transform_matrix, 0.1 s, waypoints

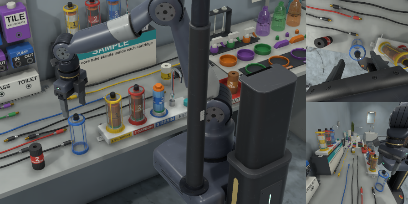R 331 361 980, 0 -1 -100, 45 -89 1, 73. Base. Camera -965 821 1949, 70 -41 -58, -52 -86 -2
matrix: 0.892 0.453 0.005 0.331 0.453 -0.892 -0.005 0.361 0.002 0.007 -1.000 0.980; gripper: 0.073
base: 0.000 0.000 0.000

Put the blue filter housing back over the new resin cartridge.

matrix: 0.894 0.448 0.006 0.331 0.448 -0.894 -0.004 0.361 0.003 0.007 -1.000 0.979
